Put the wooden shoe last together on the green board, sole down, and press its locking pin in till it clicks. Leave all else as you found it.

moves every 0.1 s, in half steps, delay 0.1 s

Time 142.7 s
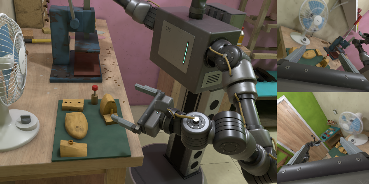C531 R480545497491515401407535513110e445560603 L500604398418507556549458577110e605637377

hold
L498502501498502500500
L495504505496504499500
L488510509491508496500
L480516516483512494500
L472522522475516492500
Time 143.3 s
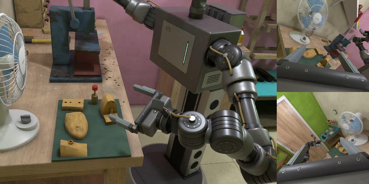C531 R480546497491515401407534513110e445560603 L498606400421512560552462577110e602633375

L465528527472520489500
L462532530470522489500
L463532528470522489500e437442479
L463532528468522488500e441436482
L465532527468522488500e438432485
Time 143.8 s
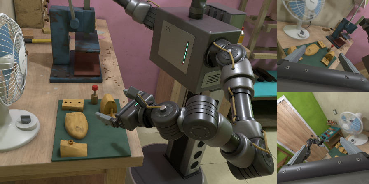C531 R480546497491515401407535514110e445560603 L489614407435535567563476574110e587621370

L465532527468522488500e434434491
L463532526468522488500e431434496
L461532526468522488500e428432501
L463532524468522488485e426432507
L464532522468522488500e423436515
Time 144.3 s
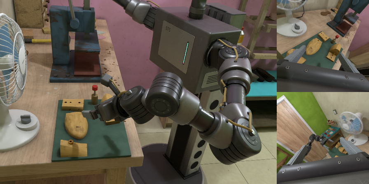C531 R480546497491515401407535514110e445560603 L479622414452559566575489565110e570604370

L466532523468522488500e422434519
L463532524470522489500e424434525
L463532524469522491500e427434530
L462534522467522490500e423436539
L462534522468522488500e419434549
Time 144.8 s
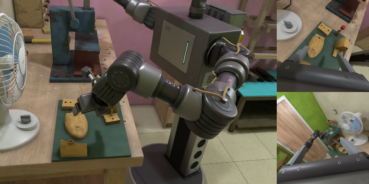C531 R480545497491515401407534513110e445559603 L471629419469576556585496552095e554592375

L464536520468522488500e419438557
L462532520467522490500e422442562
L467532519469520491500e427448565
L472528516473518492500e438458562
L479524511481514493500e456468549
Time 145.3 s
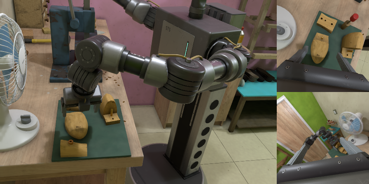C531 R480546497491515401407535513110e445560603 L462638424487592537594500534095e532575392

L488522507489508495500e474480531
L495514503494504499500
L498506500
hold
hold
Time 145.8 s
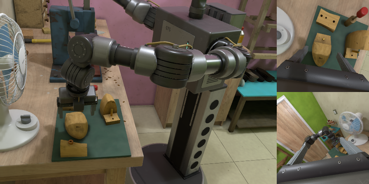C531 R480546497491515401407534513110e445560603 L460642425490594532595500530095e528572396

hold
L500506502
L498512501e500502500
L498526501e498502501
L498536501e498510500
L499544504
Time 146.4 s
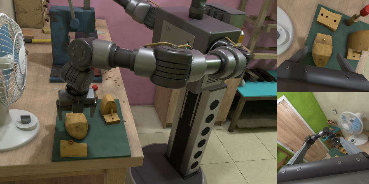C531 R480545497491515401407535513110e445560603 L459645425490594532595500530095e528573396

L500542502
L498532500
L500522500
hold
hold
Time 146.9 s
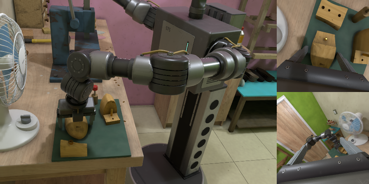C531 R480546497491515401407535513110e445560603 L459653426490594532595500530095e527578396

hold
L500500500500498500464
hold
L500500500500500500500
hold
hold
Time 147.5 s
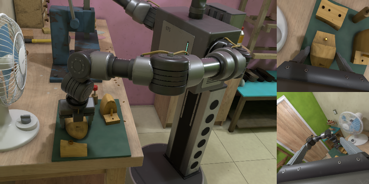C531 R480546497491515401407535513110e445560603 L459653426490594532595500531073e527578396

hold
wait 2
L500492500
L502482499500498500500
L509470496500492500500
L518466494500484500500
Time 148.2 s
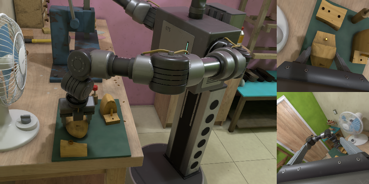C531 R479546497491515401407535513110e445560603 L459651426489594532595500532073e528577396

L527468490500474500500
L534476487500466500500
L541484485500462500500
L543492483502462500500
L543498483502462500500
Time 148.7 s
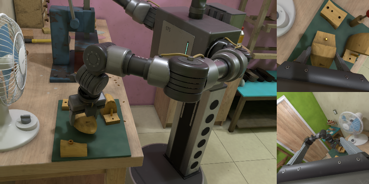C531 R480546497491515401407535513110e445560603 L468645422481594527582500558073e540576385

L541500483500460500500
L541502485500460500500
L542504485500460500500e545498474
L543508483500462498500e545492476
L543510483500462498500e540492481
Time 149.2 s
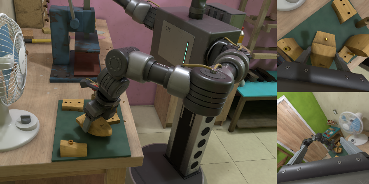C531 R480546497491515401407535513110e445560603 L477646419473594520560501580073e550578379

L538512486502466500500e535502484
L531514489500470500500
L523514491500478500500
L514510495500488500500
L507506497
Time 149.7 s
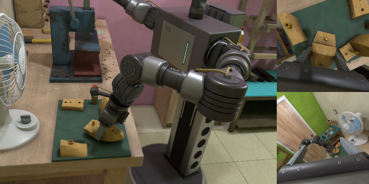C531 R480546497491515401407535513110e445560603 L485650415469594513537500593073e558579374

L502502499500498500500
L500500500
hold
hold
L500502500
L500506500
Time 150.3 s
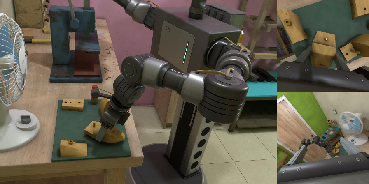C531 R480546497491515401407535513110e445560603 L485651415469594512537500593073e558579374

L500512500
L500512500
L500510500
L500508500
hold
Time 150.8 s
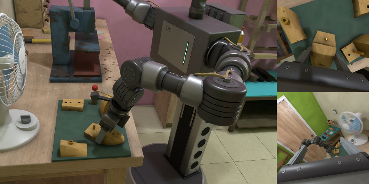C531 R480546497491515401407535513110e445560603 L485653415469594512537500593073e558581374

hold
L502500500500498498518
hold
hold
hold
hold
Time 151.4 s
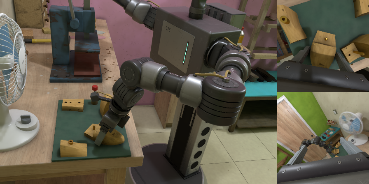C531 R480546497491515401407535513110e445560603 L485653415469594512536500593091e557581374

L500492502
L500480502
L499460504500502500500
L500446508500506500500
L499436522500516500500e495452511
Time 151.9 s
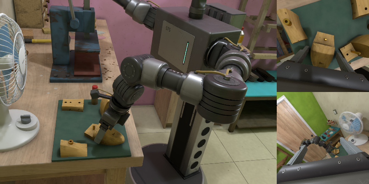C531 R480546497491515401407535513110e445560603 L485648416470594512537500593091e558577375

L499434541500526500500e492434519
L498442553498534500500e482442523
L498452561498538500500e478454524
L498466561500540498500
L498474561500540498485
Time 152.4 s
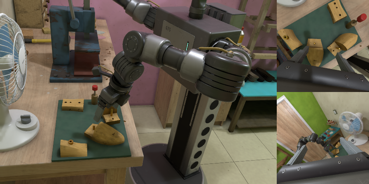C531 R480546497491515401407535513110e445560603 L485635425473595518556501583091e555566379

L500482562500540498500
L499486564498540500500
L499492564500540500500
L498496561500538500500
L500502553500534498500
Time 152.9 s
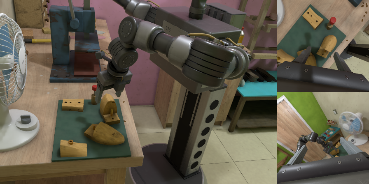C531 R480546497491515401407535513110e445560603 L485631442482595526583500556076e544561386

L500506545500528498500
L499510529500518500500
L500512516500510500500
L501508506500506500500
hold
